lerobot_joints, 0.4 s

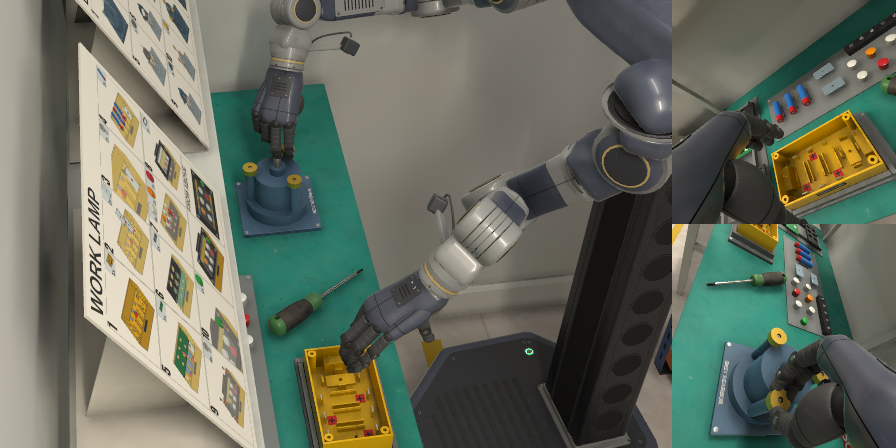R joints 75 55 -81 96 82 -75 -48, 447 -255 882, -1 0 -100, 48 88 0, 10, tips 13 34 123, 24 60 124, 6 59 123, -10 40 63, -21 39 56. L joints -49 39 76 125 -18 -100 -44, 426 246 939, 0 0 -100, -100 0 0, 96, tips 15 12 123, 21 -106 124, 4 -106 125, -13 -107 122, -28 -104 102. Torso joints 581. Base. Camera 793 1168 2146, -21 -68 -70, -96 27 3
{"right_j1.pos": 74.7, "right_j2.pos": 54.9, "right_j3.pos": -81.4, "right_j4.pos": 95.5, "right_j5.pos": 82.0, "right_j6.pos": -74.8, "right_j7.pos": -47.6, "right_grip.pos": 10, "right_thumb_x.pos": 13.5, "right_thumb_y.pos": 34.1, "right_thumb_z.pos": 122.5, "right_index_x.pos": 23.7, "right_index_y.pos": 59.7, "right_index_z.pos": 124.4, "right_middle_x.pos": 5.7, "right_middle_y.pos": 58.6, "right_middle_z.pos": 123.4, "right_ring_x.pos": -9.7, "right_ring_y.pos": 40.1, "right_ring_z.pos": 62.9, "right_little_x.pos": -20.9, "right_little_y.pos": 39.5, "right_little_z.pos": 56.2, "left_j1.pos": -49.1, "left_j2.pos": 39.3, "left_j3.pos": 76.4, "left_j4.pos": 124.9, "left_j5.pos": -17.7, "left_j6.pos": -100.0, "left_j7.pos": -43.7, "left_grip.pos": 100, "left_thumb_x.pos": 15.1, "left_thumb_y.pos": 12.0, "left_thumb_z.pos": 123.1, "left_index_x.pos": 21.1, "left_index_y.pos": -105.7, "left_index_z.pos": 124.2, "left_middle_x.pos": 4.0, "left_middle_y.pos": -106.2, "left_middle_z.pos": 125.3, "left_ring_x.pos": -12.5, "left_ring_y.pos": -106.9, "left_ring_z.pos": 121.5, "left_little_x.pos": -28.1, "left_little_y.pos": -104.4, "left_little_z.pos": 102.2, "t1.pos": 581.1, "forward.pos": 0.0, "left.pos": 0.0, "turn_left.pos": 0.0}

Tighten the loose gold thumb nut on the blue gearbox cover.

{"right_j1.pos": 81.9, "right_j2.pos": 42.4, "right_j3.pos": -88.0, "right_j4.pos": 114.6, "right_j5.pos": 37.3, "right_j6.pos": -73.5, "right_j7.pos": 13.3, "right_grip.pos": 0, "right_thumb_x.pos": 16.8, "right_thumb_y.pos": 41.2, "right_thumb_z.pos": 120.8, "right_index_x.pos": 22.1, "right_index_y.pos": 54.9, "right_index_z.pos": 122.9, "right_middle_x.pos": 5.7, "right_middle_y.pos": 56.0, "right_middle_z.pos": 122.9, "right_ring_x.pos": -9.7, "right_ring_y.pos": 40.1, "right_ring_z.pos": 58.9, "right_little_x.pos": -20.9, "right_little_y.pos": 40.1, "right_little_z.pos": 52.8, "left_j1.pos": -49.0, "left_j2.pos": 39.3, "left_j3.pos": 76.4, "left_j4.pos": 124.8, "left_j5.pos": -17.7, "left_j6.pos": -99.9, "left_j7.pos": -43.8, "left_grip.pos": 100, "left_thumb_x.pos": 15.1, "left_thumb_y.pos": 12.0, "left_thumb_z.pos": 123.1, "left_index_x.pos": 21.1, "left_index_y.pos": -105.7, "left_index_z.pos": 124.2, "left_middle_x.pos": 4.0, "left_middle_y.pos": -106.2, "left_middle_z.pos": 125.3, "left_ring_x.pos": -12.5, "left_ring_y.pos": -106.9, "left_ring_z.pos": 121.6, "left_little_x.pos": -28.1, "left_little_y.pos": -104.4, "left_little_z.pos": 102.2, "t1.pos": 581.1, "forward.pos": -0.1, "left.pos": 0.1, "turn_left.pos": 0.0}
